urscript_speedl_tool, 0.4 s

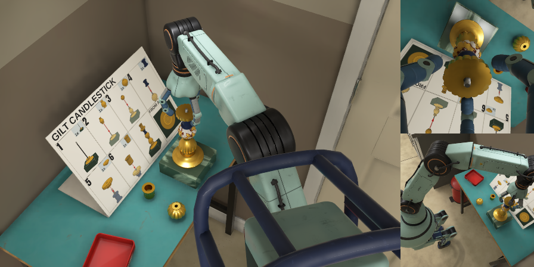R -38 898 844, 0 100 -1, -51 -1 -86, 67, tips 0 -42 147, 36 21 146, -36 21 146. Base. Camera 1144, 0 76 65, 100 0 0

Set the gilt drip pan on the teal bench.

speedl(in_tool([0.000, 0.000, 0.000, 0.00, 0.00, 0.00]), a=5)
rq_move(164)
set_thumb([0.000, 0.013, 0.000])
set_index([-0.009, -0.004, 0.000])
set_middle([0.009, -0.005, 0.000])
set_base([0.000, 0.000, 0.000])
